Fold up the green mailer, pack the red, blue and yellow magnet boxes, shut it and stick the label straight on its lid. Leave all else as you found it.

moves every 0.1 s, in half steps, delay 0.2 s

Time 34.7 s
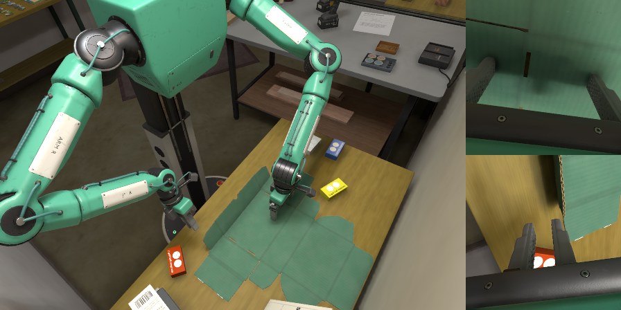C549 R450724368532591476573459444020e379623326 L529744395500600500439501420110e562637464

R516538482491500491500e519522501
R530576462487500483494e532544506
R533578465491500489500
R533560475
R538528478
R545502479500500500508
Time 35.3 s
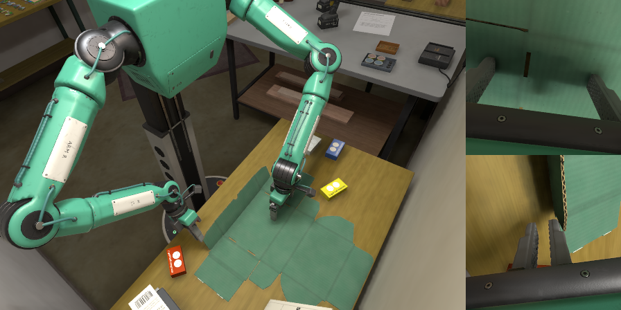C549 R455737362539587470569451447014e385630326 L529744395500600500439501420110e562637464

R547492490504500505500
R546492504507500510523
R540490517516500522500e561488485
R531488532524502532526e573480481
R523484546529502538500e579478483
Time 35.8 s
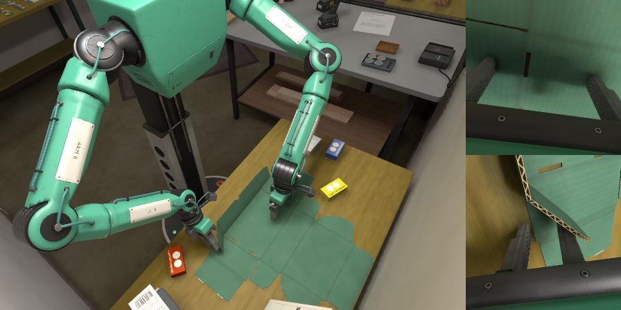C549 R467740359536589472571454446038e394633325 L529744395500600500439501420110e562637464

R520480554532500541530
R530480551525500533500
R539486545518500523478
R534494545
R525496543502500504460
